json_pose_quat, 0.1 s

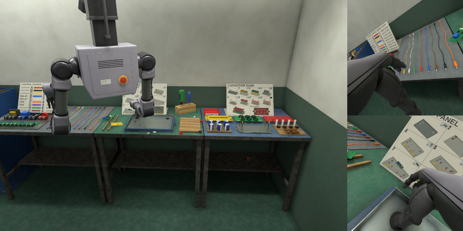R 557 -288 812, 19 14 -97, 95 -27 15, 47, tips 15 4 124, 24 88 126, 5 44 74, -11 40 66, -27 38 60. L 461 309 1008, 0 0 -100, -100 0 0, 96, tips 15 12 123, 26 -105 124, 5 -106 125, -16 -106 122, -40 -102 103. Base. Camera -1214 204 1599, 82 -40 -40, -44 -90 -1
{"right": {"position": [0.557, -0.288, 0.812], "rotation": [0.001, 0.789, 0.602, 0.121], "gripper": 0.047, "thumb": [0.015, 0.004, 0.124], "index": [0.024, 0.088, 0.126], "middle": [0.005, 0.044, 0.074], "ring": [-0.011, 0.040, 0.066], "little": [-0.027, 0.038, 0.060]}, "left": {"position": [0.461, 0.309, 1.008], "rotation": [0.001, -0.708, 0.707, 0.000], "gripper": 0.096, "thumb": [0.015, 0.012, 0.123], "index": [0.026, -0.105, 0.124], "middle": [0.005, -0.106, 0.125], "ring": [-0.016, -0.106, 0.122], "little": [-0.040, -0.102, 0.103]}, "base": [0.000, 0.000, 0.000]}

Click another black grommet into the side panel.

{"right": {"position": [0.555, -0.289, 0.813], "rotation": [0.006, 0.812, 0.571, 0.120], "gripper": 0.050, "thumb": [0.015, 0.001, 0.123], "ring": [-0.011, 0.040, 0.067]}, "left": {"position": [0.460, 0.309, 1.008]}}
